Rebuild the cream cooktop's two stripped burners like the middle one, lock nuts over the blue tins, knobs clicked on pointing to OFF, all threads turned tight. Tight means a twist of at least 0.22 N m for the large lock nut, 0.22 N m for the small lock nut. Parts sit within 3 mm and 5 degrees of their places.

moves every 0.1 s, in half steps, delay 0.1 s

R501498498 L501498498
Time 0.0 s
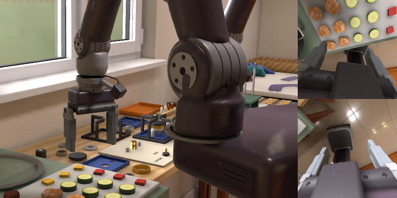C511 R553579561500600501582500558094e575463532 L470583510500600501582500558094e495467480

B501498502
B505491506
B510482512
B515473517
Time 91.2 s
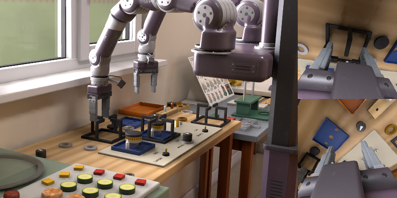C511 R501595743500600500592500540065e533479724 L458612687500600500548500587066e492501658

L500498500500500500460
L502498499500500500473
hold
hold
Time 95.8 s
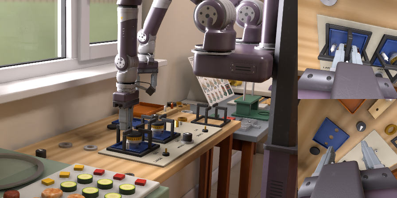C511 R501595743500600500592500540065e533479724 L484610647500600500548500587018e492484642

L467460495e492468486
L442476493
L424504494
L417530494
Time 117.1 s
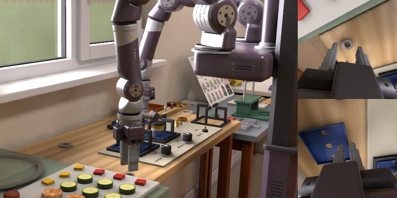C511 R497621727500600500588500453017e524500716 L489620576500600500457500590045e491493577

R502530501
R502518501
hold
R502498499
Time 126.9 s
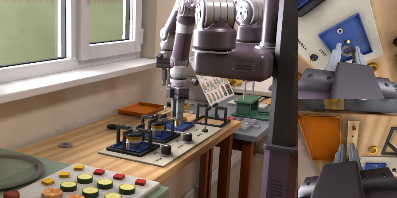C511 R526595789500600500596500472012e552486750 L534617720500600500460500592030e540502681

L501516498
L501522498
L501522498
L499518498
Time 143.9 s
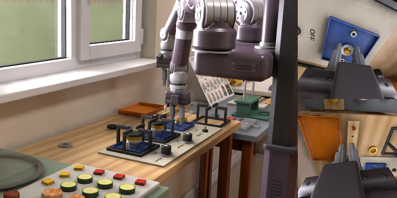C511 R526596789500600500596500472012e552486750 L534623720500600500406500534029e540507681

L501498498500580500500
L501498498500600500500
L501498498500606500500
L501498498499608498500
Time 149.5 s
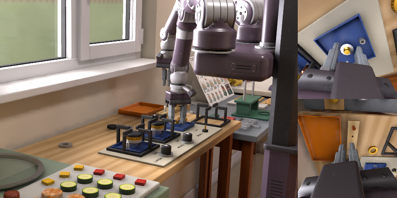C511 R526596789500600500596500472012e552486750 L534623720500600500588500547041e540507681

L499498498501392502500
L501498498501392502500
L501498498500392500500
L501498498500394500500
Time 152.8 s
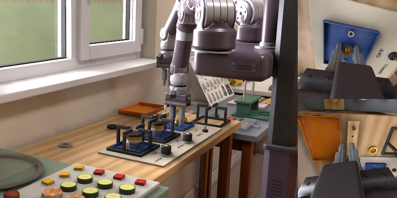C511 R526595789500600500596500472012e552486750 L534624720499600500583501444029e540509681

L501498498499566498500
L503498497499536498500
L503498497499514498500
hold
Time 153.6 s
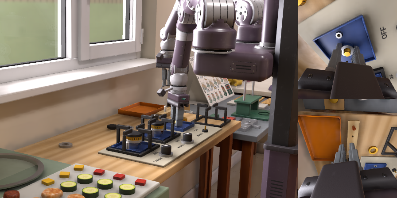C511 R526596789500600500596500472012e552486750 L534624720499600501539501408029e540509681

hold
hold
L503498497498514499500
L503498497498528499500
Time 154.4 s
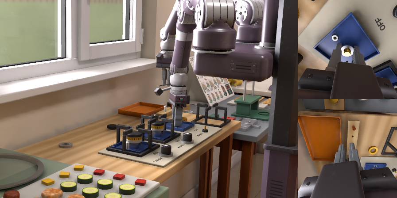C511 R526596789500600500596500472012e552486750 L534624720500600500518500402029e540509681

hold
hold
hold
R500500494 L499494496
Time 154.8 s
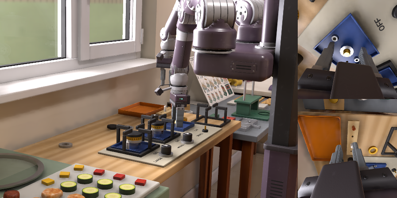C511 R526596789500600500596500472026e552486751 L534624720500600500518500402062e540509681

R498516480500494500500 L494474493500498500500
R498534463500486500500 L487450489500492500500
R496550449500480500500 L468436476500480500500
R496558447500480500500 L448432461500470500500
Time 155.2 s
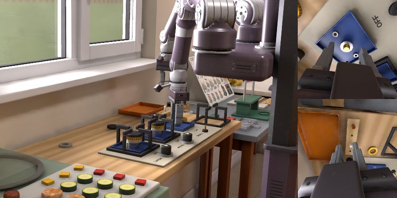C511 R526600785500600500597500477026e551488750 L533619719500600500520500402062e539503681

R496554455502482499500 L437432453500464500500
R499542465502486501500 L435438452498460501500
R500522479 L429456447498456501500
R502506491 L422476443498452501500
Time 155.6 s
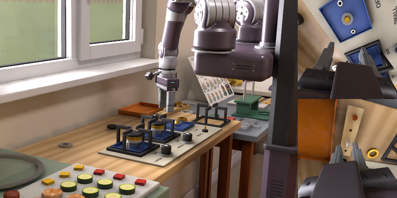C511 R525611776500600500600500490026e547494748 L520605711500600501544501410062e531488675

R501498498500500500500 L417488440498450501500
L415494441498450501500
L414496439500448500500
L414500439500448500500
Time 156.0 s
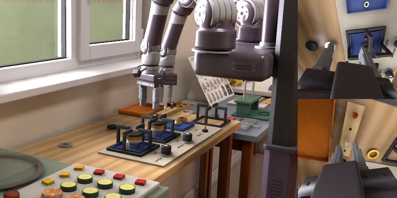C511 R525612775500600500600500491026e547495748 L503602699500600500572500431062e519484668

L416508438498450501500
L416516438499450502500
L417520440499450502500
L417522440499450502500
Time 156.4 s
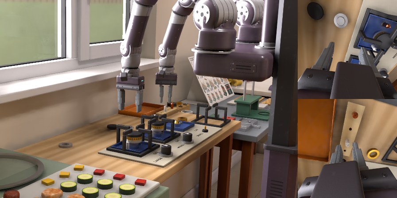C511 R525612775500600500600500491026e547495748 L484604686500600500593500462062e506485660

L417524440499450502500
L417524440501450502500
L417524440500450500500
L417524440500450500500
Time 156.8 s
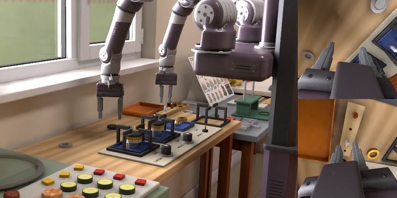C511 R525612775500600500600500491026e547495748 L466609674500600500600500498062e494492651

L417524440499450502500
L417524440499450502500
L417524440499450502500
L417524442501452502500
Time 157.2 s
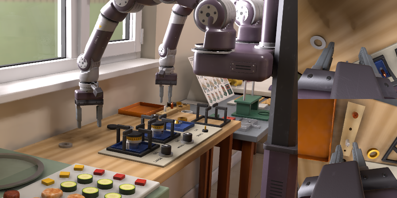C511 R525612775500600500600500491026e547495748 L448614662501600500594499534062e485501642

L427520448501458502500
L443516458499464502500
L468508476499478502500
L491502490
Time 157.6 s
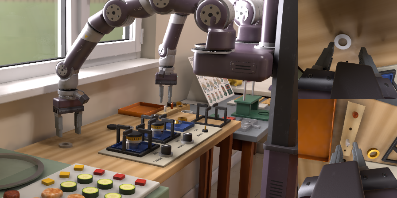C511 R525612775500600500600500491026e547495748 L433619651501600500579500561062e479512634

hold
hold
hold
hold
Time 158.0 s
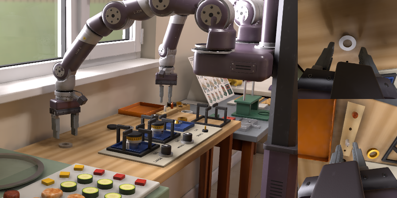C511 R525612775500600500600500491026e547495748 L431619650500600500577500564062e478513633

R501516498
R501534498
R502538499
R502534499
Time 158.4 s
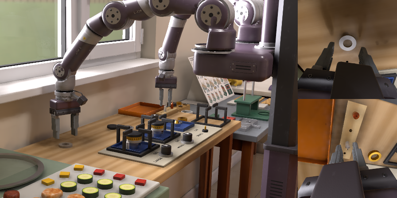C511 R525617775500600500600500491026e546498748 L431619650500600500577500564062e478513633

R502520499
hold
hold
hold
R501498498500500500474
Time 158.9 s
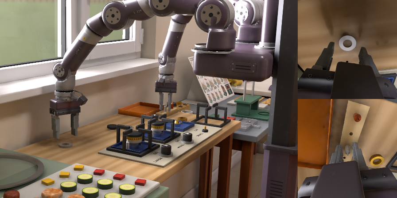C511 R525621775500600500600500491026e546503749 L431619650500600500577500564062e478513633

hold
hold
hold
R501494498
R500476494
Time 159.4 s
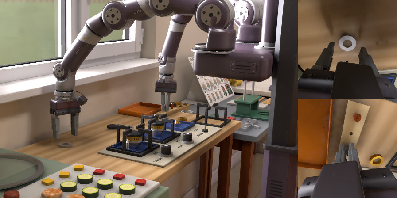C511 R525621775500600500600500491011e546503749 L431619650500600500577500564062e478513633

R502458485
R506458455
R508468423498498501500
R509478404
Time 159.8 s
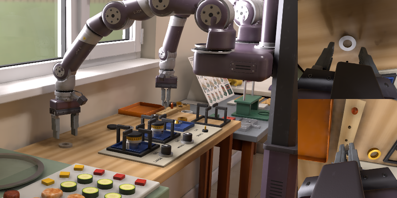C511 R525615771500600500600500491011e545495746 L431619650500600500577500564062e478513633

R510486395499498498500
R510492393
R510496393500498500500
R510502393
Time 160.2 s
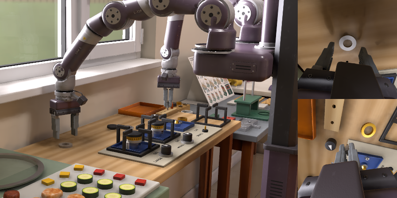C511 R526612749500600501600500492011e540487736 L431619650500600500577500564062e478513633

R510508393 L502498499
R510514393500498500500
R511518397
R508518410
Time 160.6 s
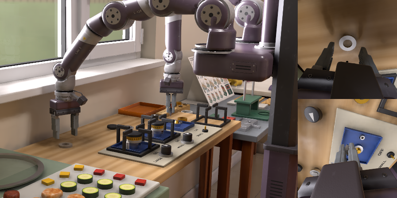C511 R527613726500600501600500494011e533487722 L431619650500600500577500564062e478513633

R507516428498498501500
R505510457
hold
hold
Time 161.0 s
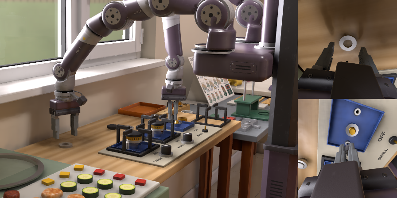C511 R528617711500600501600500495011e529490710 L431619650500600500577500564062e478513633

R502500501
hold
hold
hold
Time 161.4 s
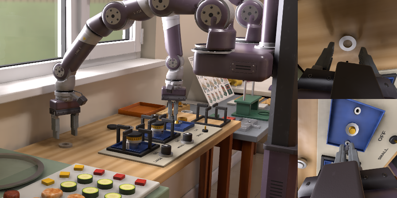C511 R528617711500600500600500495011e529490710 L431619650500600500577500564062e478513633

R502500501
hold
hold
hold
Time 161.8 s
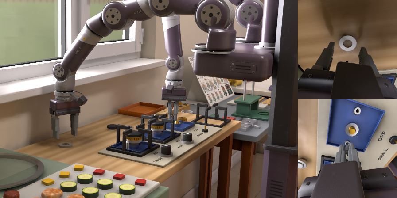C511 R528617711500600500600500495011e529490710 L431619650500600500577500564062e478513633

R502502499
R502508499
R502514499
R502516499
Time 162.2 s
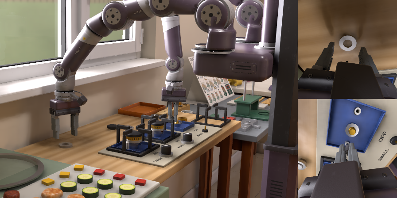C511 R528619711500600500600500495011e529491710 L431619650500600500577500564062e478513633

R502514499
R502512499
R502506499
hold
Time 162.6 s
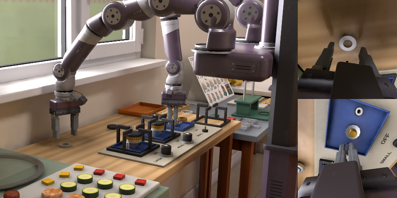C511 R528622711500600500600500495011e528495710 L431619650500600500577500564062e478513633

hold
R502500499500500500515
hold
hold
hold
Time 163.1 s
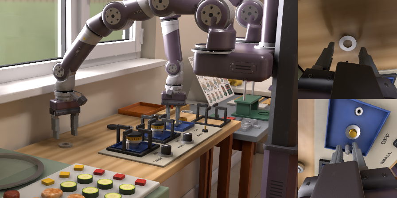C511 R528622711500600500600500495026e528495710 L431619650500600500577500564062e478513633

R504486501
R502464501
R501452512
R503456532
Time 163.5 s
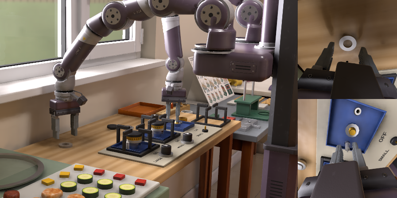C511 R528617711500600500600500495026e529492710 L431619650500600500577500564062e478513633

R506466559
R505476584
R505484598
R506488604
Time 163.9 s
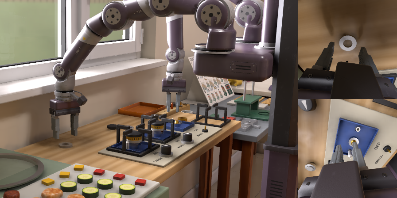C511 R529610726500600500600500495026e534484720 L431619650500600500577500564062e478513633

R508490602
R506492602
R504494603500500500500
R506498604
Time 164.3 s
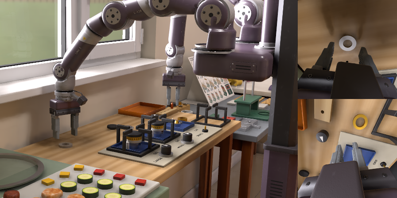C511 R531609748500600500600500495026e542484735 L431619650500600500577500564062e478513633

R506502604
R506506602
R506508602
R506512602
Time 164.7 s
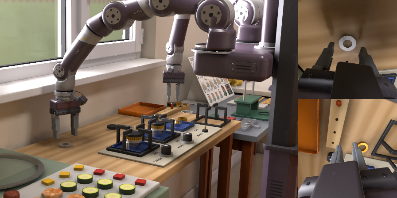C511 R532609770500600499600500495026e549488746 L431619650500600500577500564062e478513633

R505514594
R504512580501500502500
R503508555
R501504525
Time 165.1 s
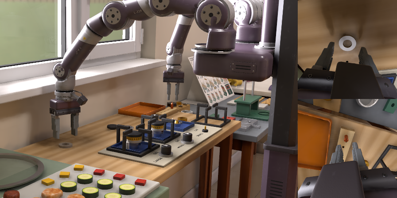C511 R534612790500600499600500495026e555497754 L431619650500600500577500564062e478513633

hold
hold
hold
hold
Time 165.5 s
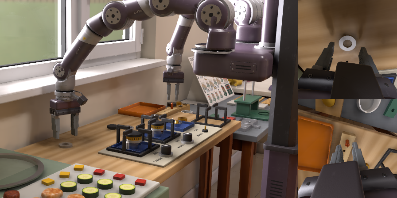C511 R534612791500600499600500495026e555500755 L431619650500600500577500564062e478513633

hold
R499498498
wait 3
R501514498
R501532498
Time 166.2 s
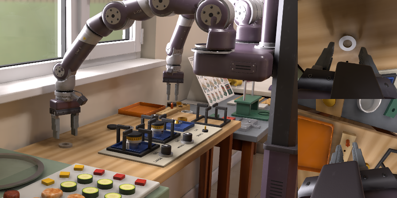C511 R533613791500600500600500495026e555500755 L431619650500600500577500564062e478513633

R503538497
R502534499
R501520498
R501504498502500499500
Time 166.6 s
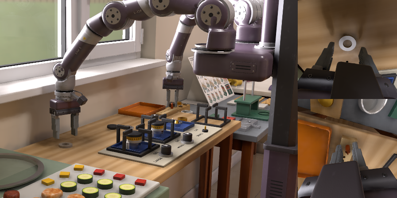C511 R534621791500600499600500495026e555507756 L431619650500600500577500564062e478513633

hold
hold
hold
hold
R501498498500500500475
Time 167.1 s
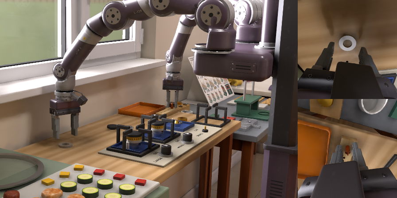C511 R534621791500600500600500495026e555507756 L431619650500600500577500564062e478513633

hold
hold
hold
R501486496
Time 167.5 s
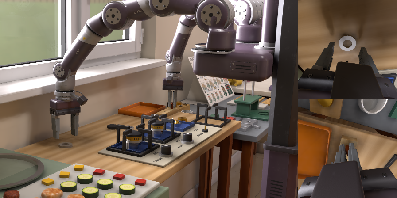C511 R534621791500600500600500495011e555507756 L431619650500600500577500564062e478513633

R502464491
R505456472
R506464440
R510474416
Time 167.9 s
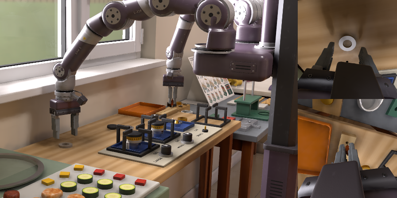C511 R534616789500600500600500495011e554501755 L431619650500600500577500564062e478513633

R510482402
R510488395498502501500
R512494395
R512498395499502498500
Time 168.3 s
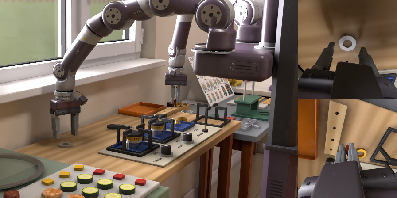C511 R535612769500600501600500494011e551490747 L431619650500600500577500564062e478513633

R513504397499502498500
R511510397
R511514397
R511516406500502500500
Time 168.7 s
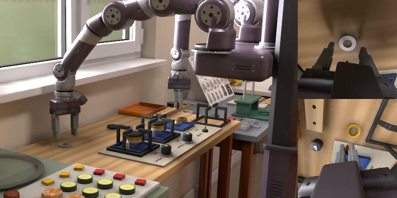C511 R537613747500600500600500493011e545487738 L431619650500600500577500564062e478513633

R511516420
R507514444
R503506474
hold
